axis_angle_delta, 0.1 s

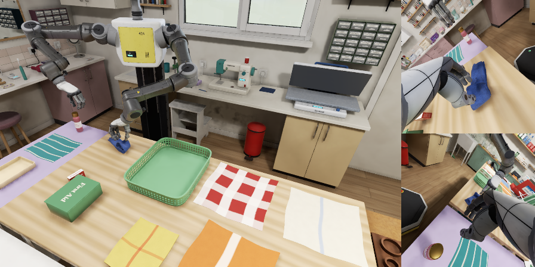R 438 -303 1032, 0 1 -100, 27 96 1, 37, tips 14 24 134, 25 77 135, 7 78 135, -11 78 131. L 609 11 937, 2 -3 -100, 31 95 -2, 34, tips 15 -26 134, 25 -76 135, 7 -76 135, -11 -76 131. Base. Camera 1618 494 1658, -83 -5 -55, -7 100 2

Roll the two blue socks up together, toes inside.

right position: 0.0 0.0 0.0; gripper: 3.7; thumb: 0.0 0.0 0.0; index: 0.0 0.0 0.0; middle: 0.0 0.0 0.0; ring: 0.0 0.0 0.0
left position: -0.8 -0.7 -0.8; rotation: 0.25 0.01 -0.97 8.5; gripper: 3.4; thumb: 0.0 0.1 0.0; index: 0.0 0.0 0.0; middle: 0.0 0.0 0.0; ring: 0.0 0.0 0.0
base: 0.0 0.0 0.0
